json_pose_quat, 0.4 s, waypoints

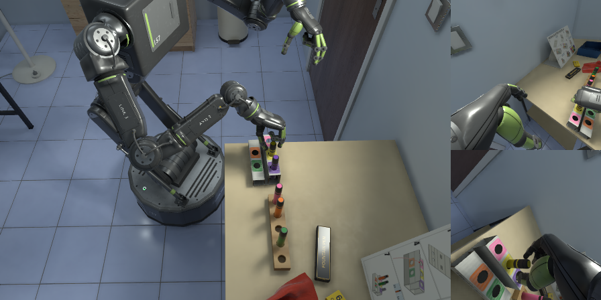R 530 -108 107, 29 -33 -90, 79 62 3, 17, tips 15 24 124, 15 69 125, 7 43 72, -10 40 65, -21 39 58. L 507 127 276, -1 -43 -90, -100 2 0, 88, tips 15 5 124, 24 -98 125, 6 -98 125, -9 -40 66, -21 -39 60. Base. Camera 710 -725 967, -29 51 -81, 89 46 -3
{"right": {"position": [0.530, -0.108, 0.107], "rotation": [0.206, 0.430, 0.875, -0.085], "gripper": 0.017, "thumb": [0.015, 0.024, 0.124], "index": [0.015, 0.069, 0.125], "middle": [0.007, 0.043, 0.072], "ring": [-0.010, 0.040, 0.065], "little": [-0.021, 0.039, 0.058]}, "left": {"position": [0.507, 0.127, 0.276], "rotation": [0.158, 0.684, -0.695, 0.154], "gripper": 0.088, "thumb": [0.015, 0.005, 0.124], "index": [0.024, -0.098, 0.125], "middle": [0.006, -0.098, 0.125], "ring": [-0.009, -0.040, 0.066], "little": [-0.021, -0.039, 0.060]}, "base": [0.000, 0.000, 0.000]}

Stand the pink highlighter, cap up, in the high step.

{"right": {"position": [0.539, -0.125, 0.147], "rotation": [0.205, 0.429, 0.875, -0.089], "gripper": 0.020, "thumb": [0.015, 0.023, 0.125], "index": [0.015, 0.071, 0.125], "middle": [0.006, 0.044, 0.074], "little": [-0.022, 0.039, 0.059]}, "left": {"rotation": [0.161, 0.686, -0.691, 0.159], "thumb": [0.015, 0.004, 0.124], "middle": [0.006, -0.099, 0.125]}}
